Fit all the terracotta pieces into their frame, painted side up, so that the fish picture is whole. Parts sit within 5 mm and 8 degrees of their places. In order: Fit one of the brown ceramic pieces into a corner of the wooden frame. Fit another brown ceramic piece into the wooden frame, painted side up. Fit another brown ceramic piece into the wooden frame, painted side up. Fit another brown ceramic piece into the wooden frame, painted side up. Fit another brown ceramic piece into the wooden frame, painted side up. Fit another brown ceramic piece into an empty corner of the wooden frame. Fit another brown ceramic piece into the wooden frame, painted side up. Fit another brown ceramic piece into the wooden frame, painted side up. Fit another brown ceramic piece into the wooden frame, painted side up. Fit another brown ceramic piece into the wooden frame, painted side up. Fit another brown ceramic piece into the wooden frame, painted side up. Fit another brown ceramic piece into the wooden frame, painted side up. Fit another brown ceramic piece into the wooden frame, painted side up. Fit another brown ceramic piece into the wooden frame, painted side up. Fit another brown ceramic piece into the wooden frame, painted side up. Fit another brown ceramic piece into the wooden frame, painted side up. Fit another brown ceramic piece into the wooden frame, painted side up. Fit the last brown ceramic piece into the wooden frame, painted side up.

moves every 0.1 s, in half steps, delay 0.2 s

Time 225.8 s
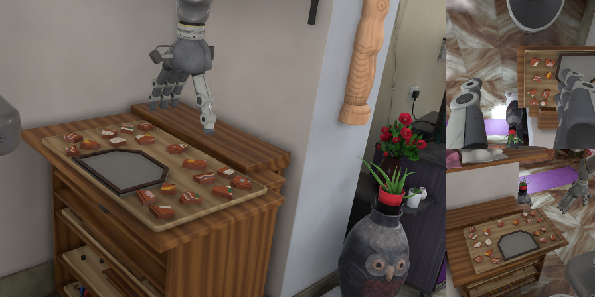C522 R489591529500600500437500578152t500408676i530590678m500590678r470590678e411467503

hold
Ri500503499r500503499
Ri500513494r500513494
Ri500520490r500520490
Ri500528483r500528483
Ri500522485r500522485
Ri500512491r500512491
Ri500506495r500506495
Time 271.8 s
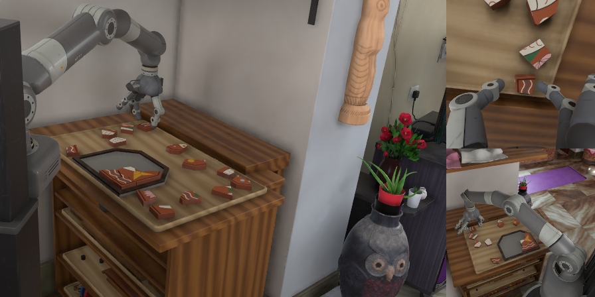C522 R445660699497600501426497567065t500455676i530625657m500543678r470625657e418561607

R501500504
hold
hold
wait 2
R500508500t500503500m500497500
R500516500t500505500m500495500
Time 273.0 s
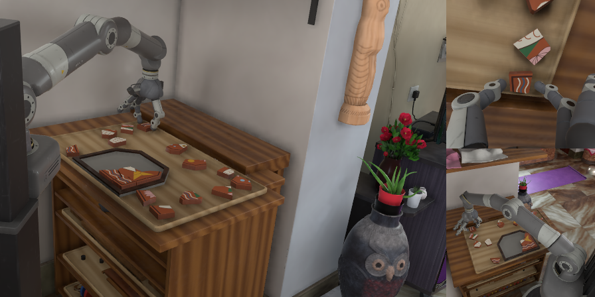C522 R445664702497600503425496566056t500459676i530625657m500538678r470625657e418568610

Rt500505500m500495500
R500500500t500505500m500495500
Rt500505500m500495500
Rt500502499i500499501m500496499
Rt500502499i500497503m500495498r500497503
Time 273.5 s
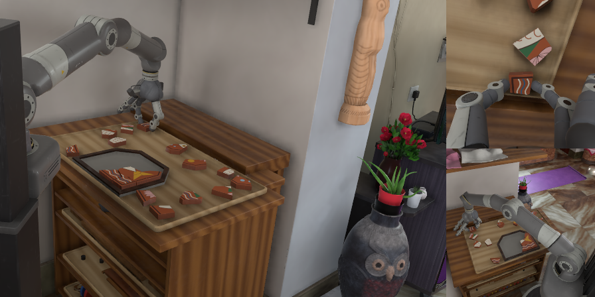C522 R445665702497600503425496566042t500466676i530625657m500532679r470625657e418568610

R500498500i500495504r500495504
R500490500i500495504m500496499r500494505
R499478496500502500500i500496503
R494464485500508500500i500494504r500494504
R490456472500516500500i500494504r500495504
R482464451498528501500i500494504r500495504
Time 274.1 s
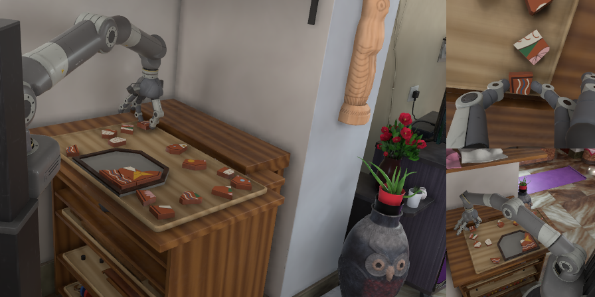C522 R445662702497600503426496568042t500465676i530618662m500531678r470619662e418567610

R474480431496540501500
R470490417496548501500
R465494406496554501500
R462498397494558502500r500501499e459418451
R459498389494562502500
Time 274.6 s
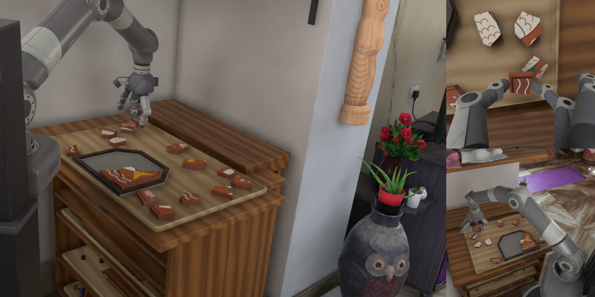C522 R439655685497600503454497589042t500465676i530612667m500531678r470613667e414544600

R458500387494564502500
R458500386494566502500r500499501
R458500386492566501500
R456500386492566501500
R457500388494564500500r500501499
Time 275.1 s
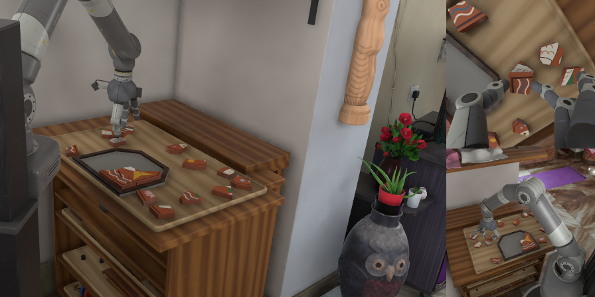C522 R428655654497600501514499599042t500465676i530612667m500531678r470613666e403523585

R458502387494564500500
R461502393494562500500
R466504408494554500500r500499500
R474506431496540500500
R485508461496522501500
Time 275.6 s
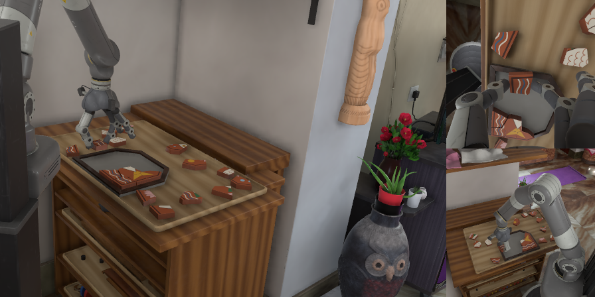C522 R416655624497600499568503573042t500465676i530612667m500531678r470614666e392510570

R494506483496510501500
R499506496
hold
R500502500500498500500
hold
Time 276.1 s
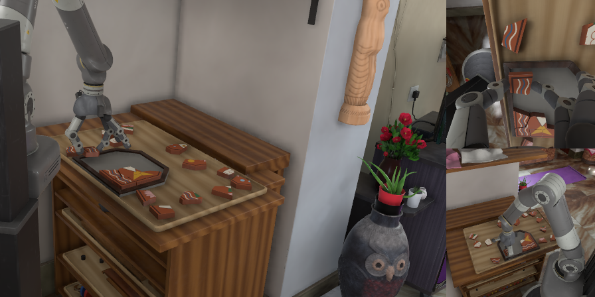C522 R413657616496600497579505561042t500465676i530612667m500531678r470612666e390508566

hold
R501502502
R503506501499500503500
R502514499
R502520499
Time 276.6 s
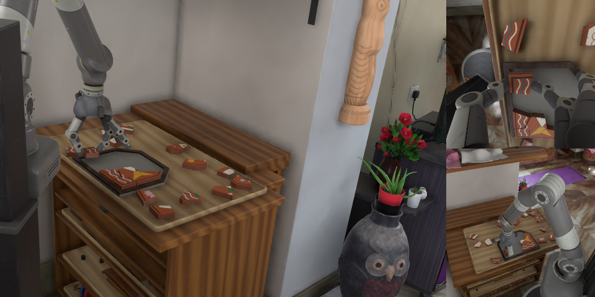C522 R413658616496600497579505562042t500465676i530612667m500531678r470612666e390508566

R500518500
R498512501
R496506500
R496504500
hold
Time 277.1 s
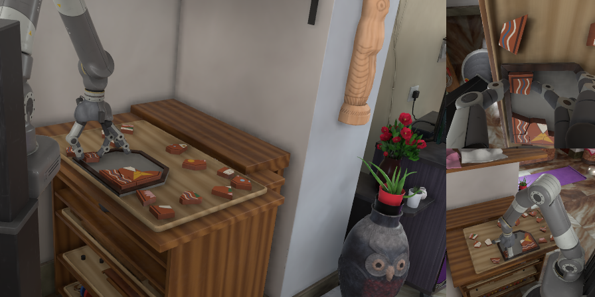C522 R413662616495600497579506561042t500465676i530612667m500531678r470612666e391510570

hold
hold
Rt500501500m500498500
R500498500t500499500m500499500
Rt500498500m500501500
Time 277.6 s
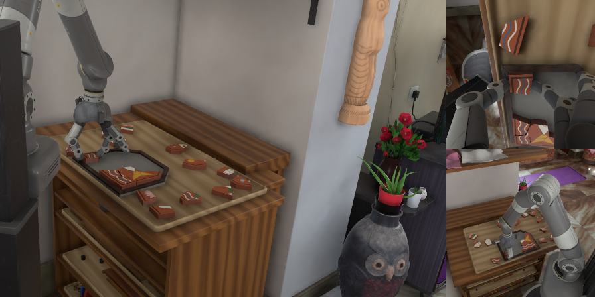C522 R413662616495600497579506561042t500465676i530612667m500531678r470612666e391511570

R500496500t500497500m500503500
R500486500t500496500i500501499m500505500r500501499
R498476501500496500500t500497500i500507495r500506496
R494472502503482501500i500510493r500509493
R491474505503464501500i500509494r500509493
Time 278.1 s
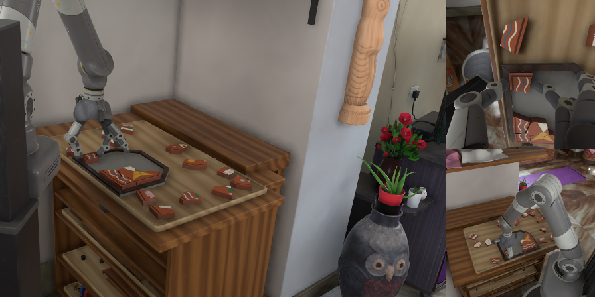C522 R413660616495600497578506562049t500462676i530612666m500535678r470613666e391510569

R487484511503440501500i500506495r500507495
R483494517503418501500i500503497
R481500518505408502500i500502498r500502498
R478500517505404502500
R478500517505402502500i500501499
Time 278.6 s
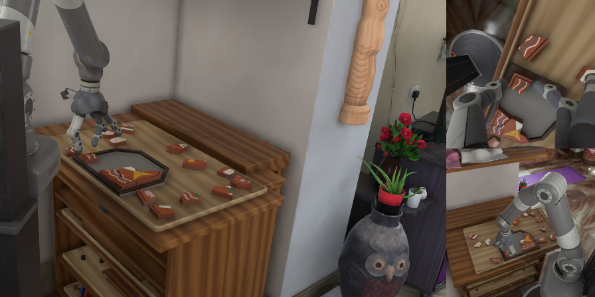C522 R409656619496600497535504594052t500461676i530623658m500536678r470624658e392508565

R477502517505402502500r500501499
R479502518505402502500
R479500518505402502500
R479502518505402502500
R478506517504402500500
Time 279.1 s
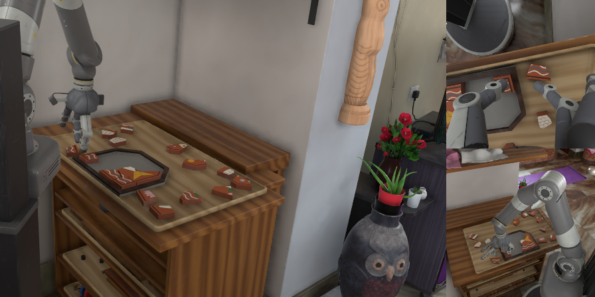C522 R403656624496600498444499583052t500461676i530624657m500536678r470625657e396508566

R478510517504402500500
R479512518505402502500
R481512518505408502500
R482512515504418500500
R485510512504440500500
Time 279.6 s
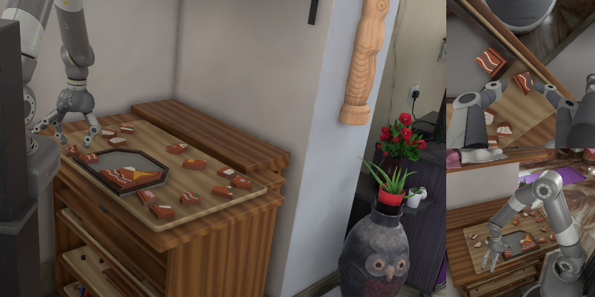C522 R397658629496600498400496503052t500461676i530624657m500537678r470625657e401511569

R492508507503466501500
R499506503500486500500
R500502500500496500500
hold
R499500498
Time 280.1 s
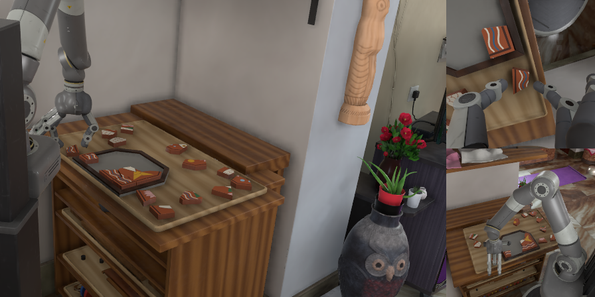C522 R395661631496600499407496464052t500461676i530624657m500537678r470625657e404513572

hold
hold
R502502499t500504500m500496500
R503504501t500503500i500499502m500495499r500498502
R503504501t500503500i500501500m500496500r500500501
R503504501t500503499i500499501m500496499r500499501
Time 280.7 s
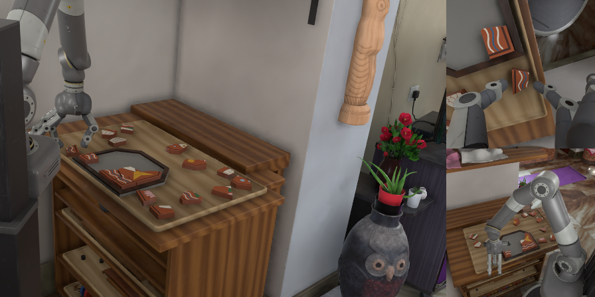C522 R395661631496600499407496464049t500462676i530624657m500535678r470625657e405513572

R502508499t500503499i500497503m500496499r500495504
R500514500t500501500i500500499m500501500r500501500
R500514500i500501499m500502501
R501508502
R505504502
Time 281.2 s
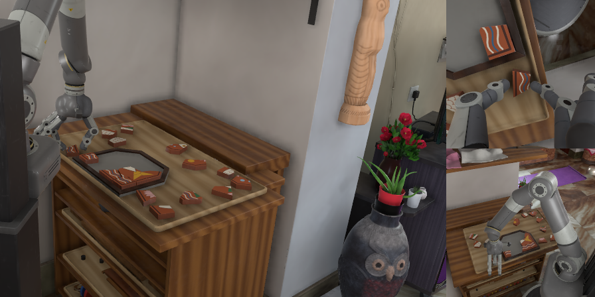C522 R395663631496600499407496464042t500466675i530623659m500531678r470622659e405514573

R508502504
R510500503
R509500501
hold
Rm500499499
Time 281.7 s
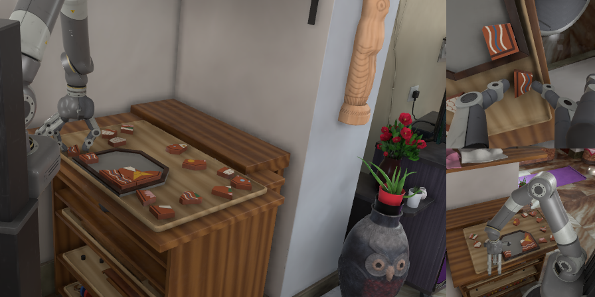C522 R397664632496600499407496464044t500465676i530625657m500533678r470624657e406515574

R497500499
R495502498
hold
R497500499
hold
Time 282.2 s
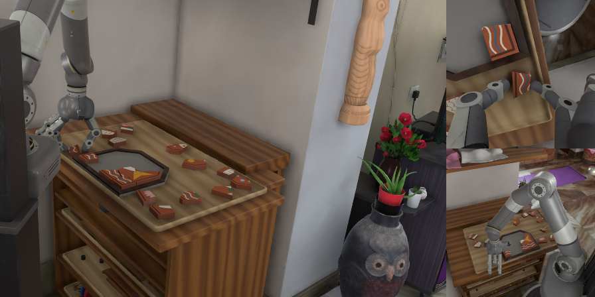C522 R397665631496600499407496464043t500465676i530625657m500532678r470624657e406515575

hold
R498502501t500504500m500497500
R497502499500498500500t500505500m500496500
hold
R500500500t500505500m500496500
Rt500505500m500496500
Rt500501500m500500501
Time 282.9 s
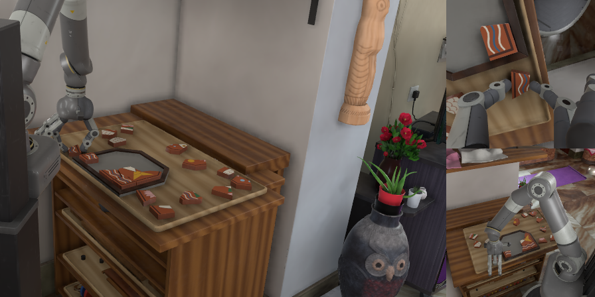C522 R396665631496600499407496463035t500470676i530625657m500528678r470624657e406515575

Rt500501499i500497503m500497499r500497503
Ri500494505r500494505
Rt500503499i500494505m500495498r500493506
R500490500m500496499r500493506
R499478498500502500500i500495504r500494505
R502464495500512500500i500495504
R508456493498528501500r500499501
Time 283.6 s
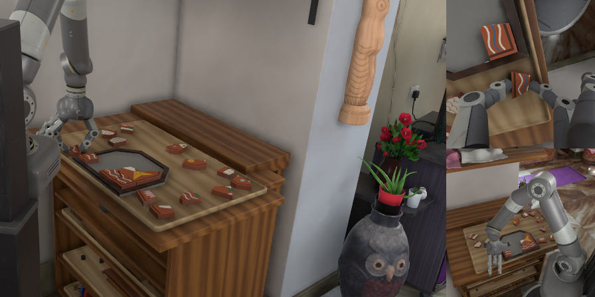C522 R396664631496600499407496463034t500470676i530619662m500527677r470618663e406515574

R517464483497556499500
R525480476496580500500
R529492470496594500500r500502498
R533498469495602498500
R532498467495606498500
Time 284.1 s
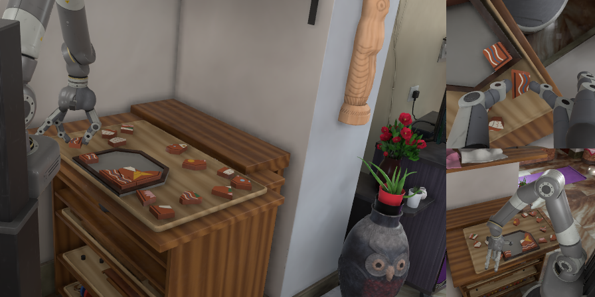C522 R400655628496600499400496503034t500471675i530614666m500527678r470615665e402510566

R531498467495604498500
R533500469493604498500
R532500467493606498500
R532500467494606496500
R531500467494604496500e481496494
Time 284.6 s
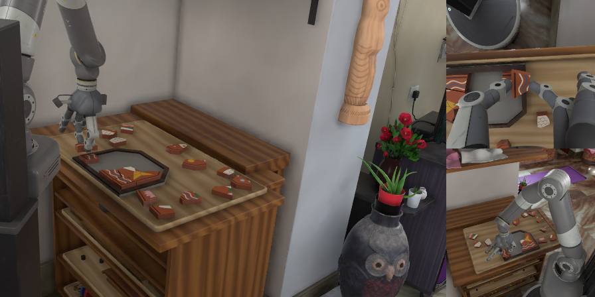C522 R409655619496600498449500586033t500471675i530614666m500527678r470613667e398507562

R531500467494604496500e482496496
R531502469494602496500
R528504473495590498500
R522504479497574497500
R514506486497546497500
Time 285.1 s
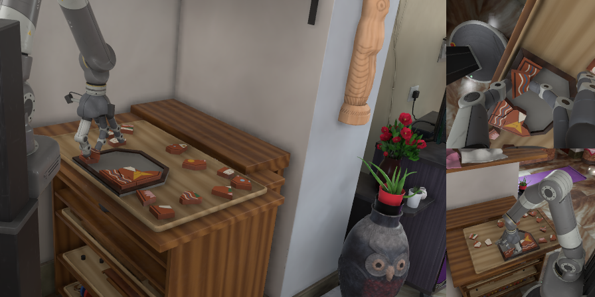C522 R417655610496600496546505589034t500471675i530614666m500527678r470613667e394506561

R505506492497520499500
R503506497499506498500
R502504499
R500502500500500500500
R500502500
